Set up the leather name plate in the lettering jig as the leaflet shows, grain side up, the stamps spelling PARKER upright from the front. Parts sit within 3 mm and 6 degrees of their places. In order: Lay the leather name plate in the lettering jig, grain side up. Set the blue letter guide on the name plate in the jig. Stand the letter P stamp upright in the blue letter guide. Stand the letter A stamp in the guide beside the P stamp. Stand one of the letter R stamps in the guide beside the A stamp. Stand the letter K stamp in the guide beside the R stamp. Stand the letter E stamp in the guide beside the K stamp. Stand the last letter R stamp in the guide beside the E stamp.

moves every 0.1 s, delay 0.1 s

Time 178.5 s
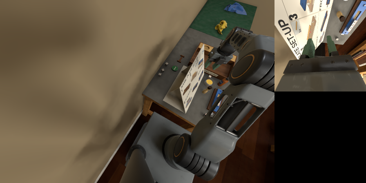C565 R609628359494600494597505475038e576553291 E531565

R452479531503488501500
R450491533503487501500
R451504533503485501500
R455521531504484501500
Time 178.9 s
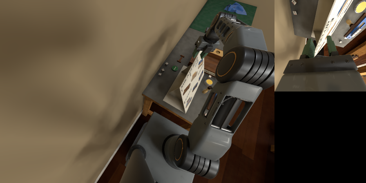C565 R588621373494600496600506494038e567553295 E531565

R459534528504483501500
R465545523504483500500
R472551519504483500500
R477555515504482501500
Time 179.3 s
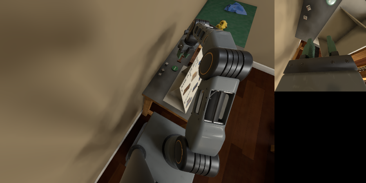C565 R572636384494600500598506519038e561561303 E531565

R479557513505481501500
R482558511505481500500
R483559510505480500500
R486556508505480500500
